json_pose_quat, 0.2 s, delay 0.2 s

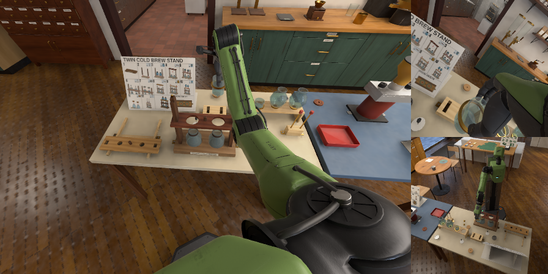R 662 -350 293, -1 0 -100, 85 -53 -1, 49, tips 15 14 124, 24 78 125, 6 78 125, -10 43 56. Base. Head -25 52. Camera 120 -31 685, 56 -26 -79, -42 -91 0
{"arm": {"position": [0.662, -0.350, 0.293], "rotation": [0.004, -0.874, -0.485, 0.003], "gripper": 0.049, "thumb": [0.015, 0.014, 0.124], "index": [0.024, 0.078, 0.125], "middle": [0.006, 0.078, 0.125], "ring": [-0.010, 0.043, 0.056]}, "base": [0.000, 0.000, 0.000], "head": [-0.437, 0.908]}

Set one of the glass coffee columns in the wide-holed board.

{"arm": {"position": [0.660, -0.349, 0.294], "rotation": [0.002, -0.873, -0.488, 0.001], "gripper": 0.034, "thumb": [0.016, 0.028, 0.122], "index": [0.023, 0.070, 0.124], "middle": [0.006, 0.072, 0.123], "ring": [-0.010, 0.042, 0.056]}, "base": [-0.093, -0.008, 0.170]}
